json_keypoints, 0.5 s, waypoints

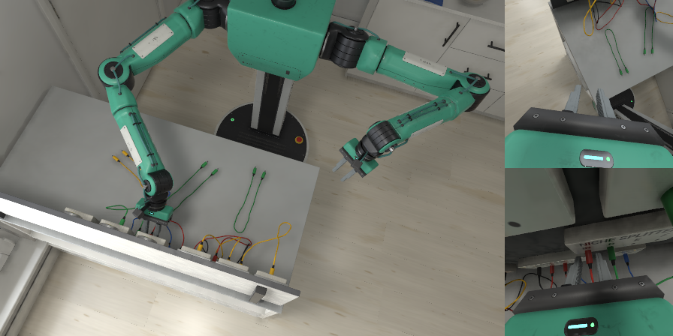R 829 -193 179, 63 0 -78, 1 -100 0, 27. L 475 342 323, 27 -29 -92, -57 -82 9, 31. Base. Camera 1031 149 1468, -39 -7 -92, -30 95 6
{"right": {"points": [753.9, -193.5, 272.2, 829.1, -169.7, 178.8, 829.4, -216.6, 178.9]}, "left": {"points": [441.9, 376.6, 432.8, 460.3, 321.6, 324.8, 488.9, 363.1, 320.4]}, "base": [0.0, 0.0, 0.000]}

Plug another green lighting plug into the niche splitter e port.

{"right": {"points": [639.4, -194.6, 284.9, 705.1, -150.0, 191.5, 719.0, -197.9, 191.7]}, "left": {"points": [441.8, 376.6, 432.9, 460.2, 321.6, 324.8, 488.8, 363.2, 320.4]}, "base": [-0.1, 0.0, 0.000]}
